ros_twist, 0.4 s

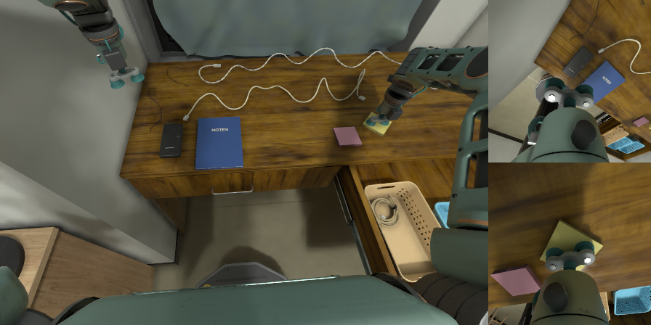R 620 -515 779, -1 0 -100, 0 -100 0, 0. L 596 245 1016, 0 0 -100, 42 -91 0, 40. Camera 118 -4 1372, 53 -4 -85, -8 -100 0

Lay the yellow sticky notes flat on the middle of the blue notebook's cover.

right_twist: {linear: {x: -0.002, y: 0.003, z: 0.056}, angular: {x: 0.00, y: 0.00, z: 0.00}}
right_gripper: {position: 0.000}
left_twist: {linear: {x: 0.000, y: 0.000, z: 0.000}, angular: {x: 0.00, y: 0.00, z: 0.00}}
left_gripper: {position: 0.040}
